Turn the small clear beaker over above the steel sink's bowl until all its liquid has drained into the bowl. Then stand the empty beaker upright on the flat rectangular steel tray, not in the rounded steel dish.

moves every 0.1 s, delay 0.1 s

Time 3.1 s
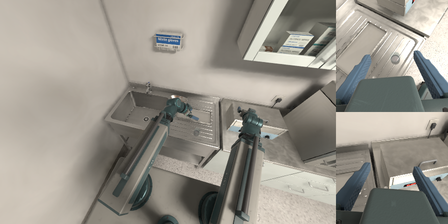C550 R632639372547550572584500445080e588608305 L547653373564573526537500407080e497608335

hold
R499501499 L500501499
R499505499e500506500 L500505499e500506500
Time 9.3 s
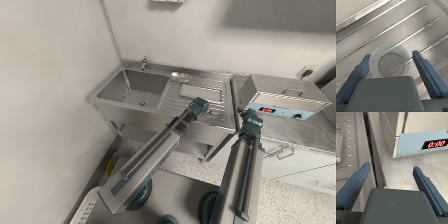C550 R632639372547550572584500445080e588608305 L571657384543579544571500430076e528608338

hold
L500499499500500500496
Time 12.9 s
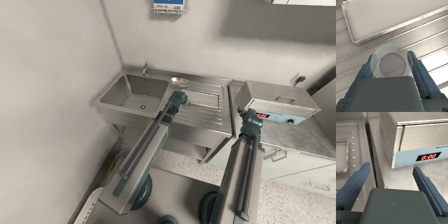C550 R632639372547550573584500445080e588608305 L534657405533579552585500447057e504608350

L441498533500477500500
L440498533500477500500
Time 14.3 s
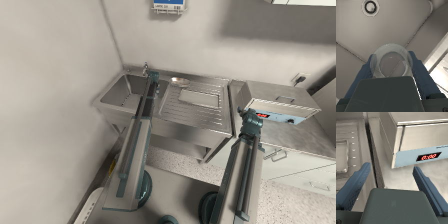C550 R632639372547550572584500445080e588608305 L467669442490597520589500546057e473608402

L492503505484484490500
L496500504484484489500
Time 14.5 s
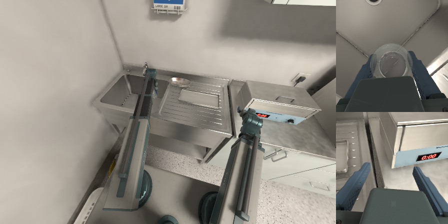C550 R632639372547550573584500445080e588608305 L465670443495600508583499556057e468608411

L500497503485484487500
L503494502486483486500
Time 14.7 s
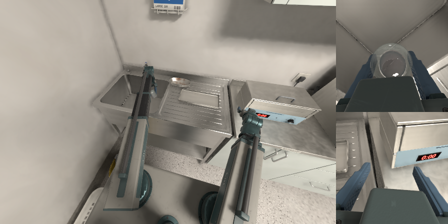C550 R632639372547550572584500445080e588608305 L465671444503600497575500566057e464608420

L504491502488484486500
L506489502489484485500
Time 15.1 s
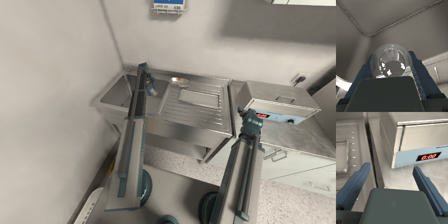C550 R632639372548550572584500445080e588608305 L467668446526595483558499582057e453608431

L504480504491484483500
L504478504492484483500
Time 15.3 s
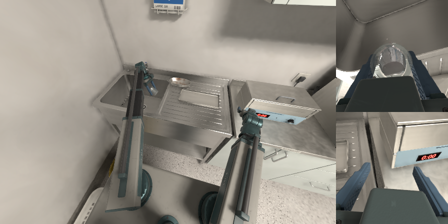C550 R632639372548550572584500445080e588608305 L468664446539590479548499588057e447608434

L503474505493484482500
L503471505493485481500
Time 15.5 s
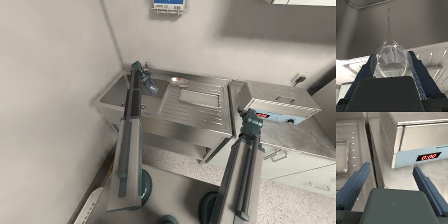C550 R632639372548550572584500445080e588608305 L469660448552583480537500593057e441608435

L501468505494486480500
L500465505495486479500
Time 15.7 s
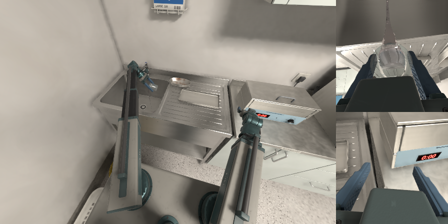C550 R632639372548550573584500445080e588608305 L469656448562576481529500596057e434608435

L499461504497487478500
L498458503497488478500
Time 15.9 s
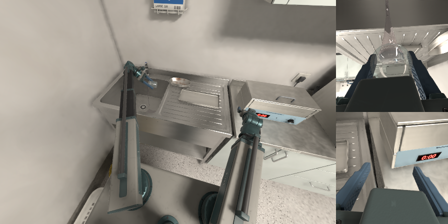C550 R632639372548550572584500445080e588608305 L469648450577563487517500599057e428608434

L497455503498490477500
L497452503499491477500
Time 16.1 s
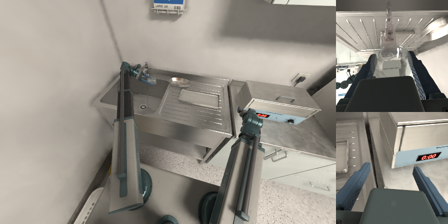C550 R632639372548550573584500445080e588608305 L469639451586550492509500600057e422608432

L495449502500493476505
L495447501500494476500
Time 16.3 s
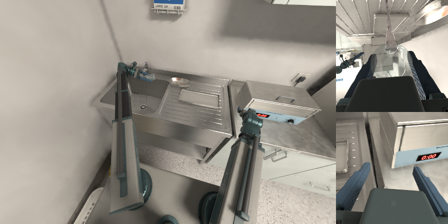C550 R632639372548550572584500445080e588608305 L468630452594535498503500600057e417608430

L494449500500496477500
L495453500501497479500
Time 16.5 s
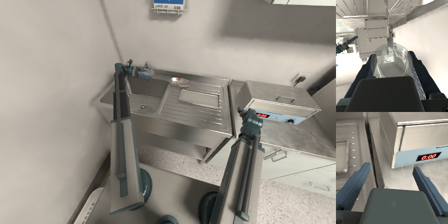C550 R632639372548550572584500445080e588608305 L467620452598518501499500600057e413608428

L496462499501499484500
L497472499501499488500
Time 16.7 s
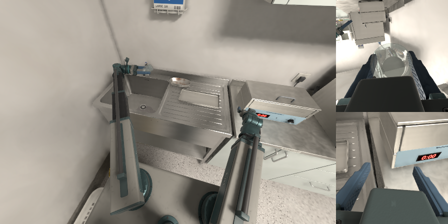C550 R632639372548550572584500445080e588608305 L466611452600505503497500600057e411608427

L499484499
L500493499500500498500
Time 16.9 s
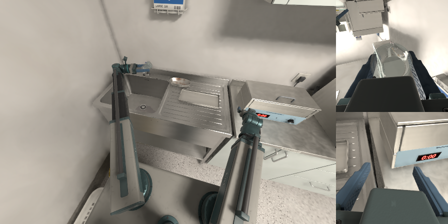C550 R632639372548550572584500445080e588608305 L465607452600497503497499600057e410608426

hold
hold
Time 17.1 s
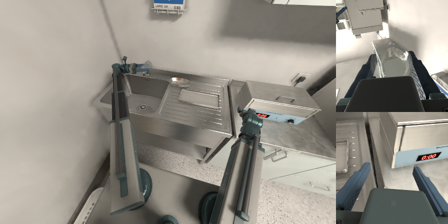C550 R632639372548550572584500445080e588608305 L465606452600497503497499600057e410608426

L500498498500500500500
hold
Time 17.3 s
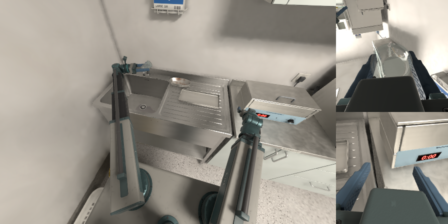C550 R632639372548550572584500445080e588608305 L465606452600497503497500600057e410608426

L500501498502501501500
L501506498506503504500
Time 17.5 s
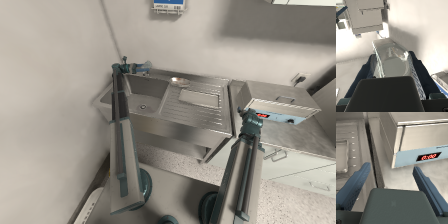C550 R632639372548550572584500445080e588608305 L465606452600497503497500600057e410608426

L501513498510505507500
L501520498515507510500
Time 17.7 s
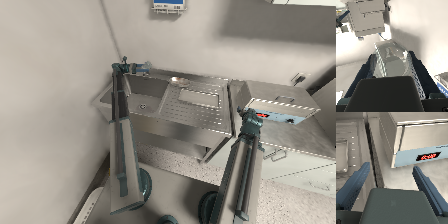C550 R632639372548550572584500445080e588608305 L465608452600500500500494600057e410608427

L500528497519509513500
L500535496523511516500
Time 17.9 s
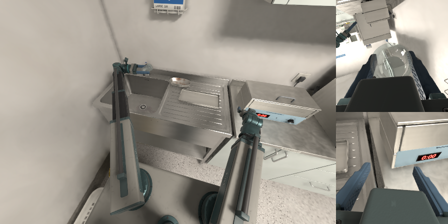C550 R632639372548550572584500445080e588608305 L465613452600507496506483598057e410608430

L502539497525512517500
L506541497525512518500
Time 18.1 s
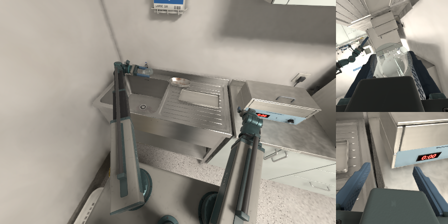C550 R632639372548550572584500445080e588608305 L465621451598520490516467593057e410608433

L512542497526512518500
L518541497526512518500
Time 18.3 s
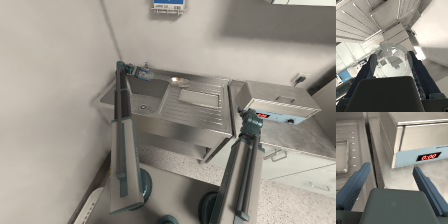C550 R632639372548550572584500445080e588608305 L467629451593534486529454584057e413608435

L526539497526512518500
L533538497526512518500
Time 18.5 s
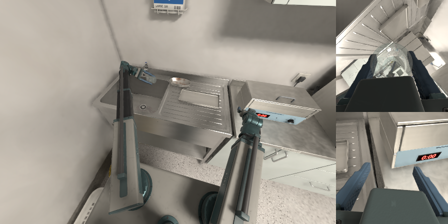C550 R632639372548550572584500445080e588608305 L471638451587547486542444571057e419608435

L539535497526512518500
L543532498526512518500
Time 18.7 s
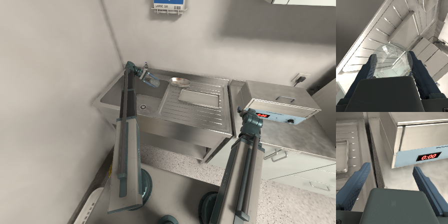C550 R632639372548550572584500445080e588608305 L478646450579560489555438556057e429608433

L544529499526512518500
L544525499526512518500
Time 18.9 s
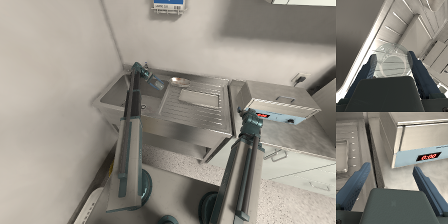C550 R632639372548550572584500445080e588608305 L487652450571570494567436539057e442608430

L544521499526512518500
L544516500526512517500
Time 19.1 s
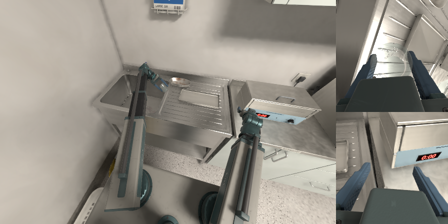C550 R632639372548550572584500445080e588608305 L496658450561579502577440521057e455608425

L544511500526512517500
L543506500526512517500
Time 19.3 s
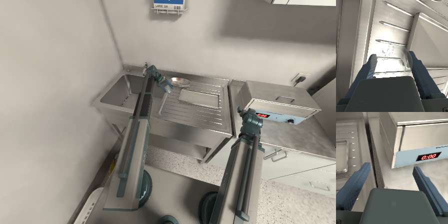C550 R632639372548550572584500445080e588608305 L505661450552585513585447503057e468608419

L544501500526512517500
L545496500526512517500
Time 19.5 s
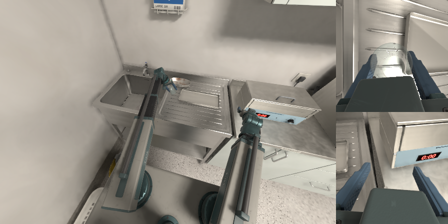C550 R632639372548550572584500445080e588608305 L514663450543587524590459486057e481608412

L548491500525511516500
L552487500524511515500
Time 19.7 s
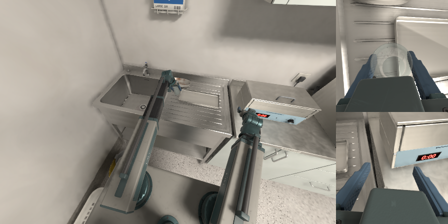C550 R632639372548550572584500445080e588608305 L524662450535586537593474472057e493608405

L553487499519509513500
L550489498514506509500
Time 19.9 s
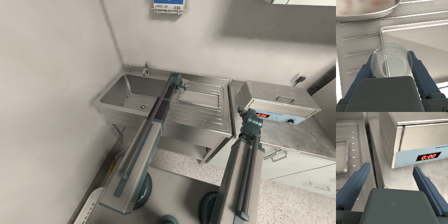C550 R632639372548550572584500445080e588608305 L535660451529582549592490462057e505608398

L543491498508504505500
L532494498504502502500
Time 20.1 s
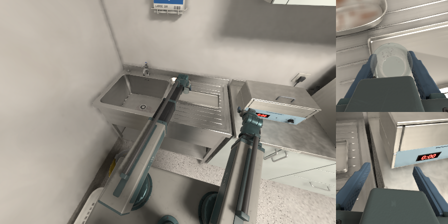C550 R632639372548550572584500445080e588608305 L543658450527580553591497459057e516608394

L519497498
L508498498
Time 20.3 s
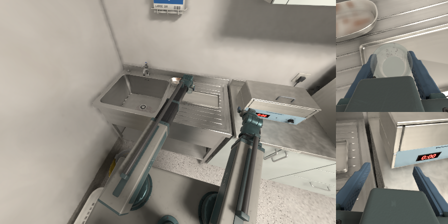C550 R632639372548550572584500445080e588608305 L551657450526579556590500457057e523608393

hold
L499498499
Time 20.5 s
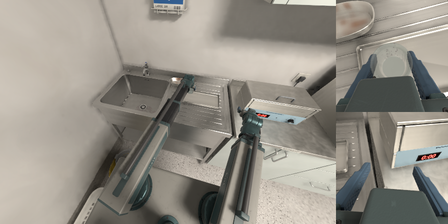C550 R632639372548550572584500445080e588608305 L552657450526579556590500457057e525608393

hold
R500501499 L499500499
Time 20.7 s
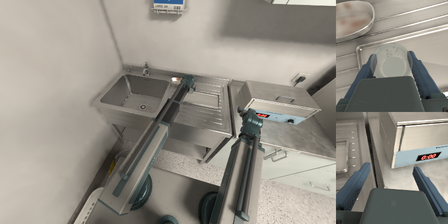C550 R632639372548550572584500445080e588608305 L552657450526579556590500457057e525608393

R500507499e500509500 L499507499e500509501
R499516499e500517501 L499516499e500517501
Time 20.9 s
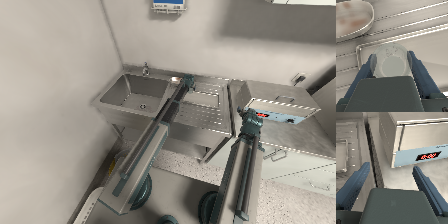C550 R632639372547550572584500445080e588607305 L552657450526579556590500457057e524607393

R499523499e500522501 L500523500e501522502
R499526499e501524502 L500525500e501524502
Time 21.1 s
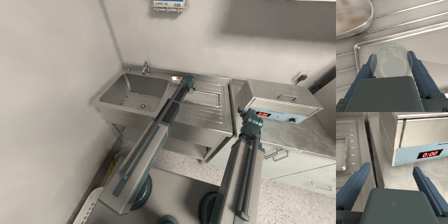C550 R632639372547550572584500445080e588607305 L552657450526579556590500457057e524606393

R500524499e501523501 L499524499e500523501
R499519499e500522500 L499519498e499522498
